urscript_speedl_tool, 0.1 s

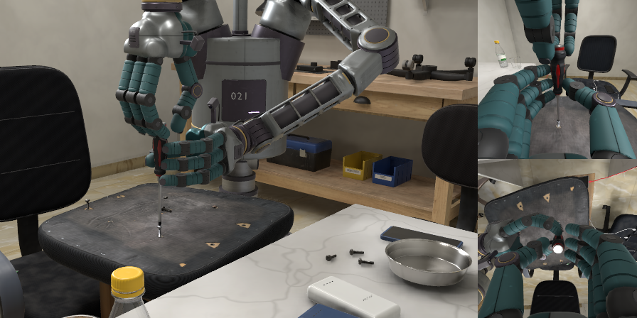R -156 231 1221, 0 100 0, -71 1 -71, 37, tips 0 -34 232, 37 31 234, 0 31 234, -37 31 235. L -162 322 1238, -60 1 -80, -80 0 60, 19, tips 0 25 231, 37 -27 235, 0 -22 235, -37 -17 235. Camera 461, 0 25 97, 100 -1 0

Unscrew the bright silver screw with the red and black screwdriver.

speedl(in_tool([0.002, 0.033, 0.002, -0.02, -0.01, 2.08]), a=5) # right
rq_move(208) # right
set_thumb([0.000, 0.000, 0.000]) # right
set_index([0.000, 0.000, 0.000]) # right
set_middle([0.000, 0.000, 0.000]) # right
set_ring([0.000, 0.000, 0.000]) # right
speedl(in_tool([0.000, 0.002, 0.001, 0.00, 0.00, 0.00]), a=5) # left
rq_move(249) # left
set_thumb([0.000, 0.000, 0.000]) # left
set_index([0.000, 0.000, 0.000]) # left
set_middle([0.000, 0.000, 0.000]) # left
set_ring([0.000, 0.000, 0.000]) # left
